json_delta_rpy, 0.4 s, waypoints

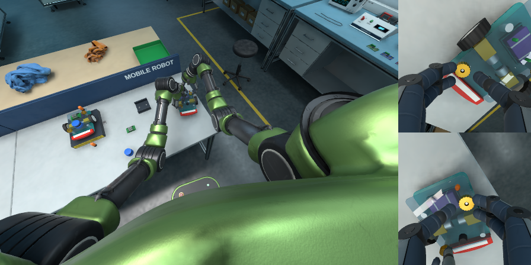R 718 -174 940, 0 1 -100, -39 -92 0, 23, tips 0 -21 145, 12 20 147, -12 19 147. L 634 -84 940, 0 -1 -100, 61 -79 1, 24, tips 0 21 145, 12 -20 146, -12 -20 146. Base. Camera 94 -21 1633, 41 -14 -90, -33 -94 0

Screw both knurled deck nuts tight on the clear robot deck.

{"right": {"position": {"x": -1.9, "y": -0.5, "z": -13.6}, "rotation": {"roll": -0.4, "pitch": 0.2, "yaw": 0.0}, "grip": 0.18, "thumb": {"thumb_x": 0.0, "thumb_y": 0.7, "thumb_z": -0.6}, "index": {"index_x": 0.0, "index_y": 0.4, "index_z": 0.1}, "middle": {"middle_x": 0.0, "middle_y": 0.4, "middle_z": 0.1}}, "left": {"position": {"x": 2.1, "y": 2.4, "z": -14.0}, "rotation": {"roll": 0.7, "pitch": 0.4, "yaw": 0.0}, "thumb": {"thumb_x": 0.0, "thumb_y": -0.2, "thumb_z": -0.1}, "index": {"index_x": 0.0, "index_y": 0.0, "index_z": -0.1}, "middle": {"middle_x": 0.0, "middle_y": 0.4, "middle_z": 0.1}}, "base": {"forward": 0.1, "left": 0.1, "turn_left": 0.0}}
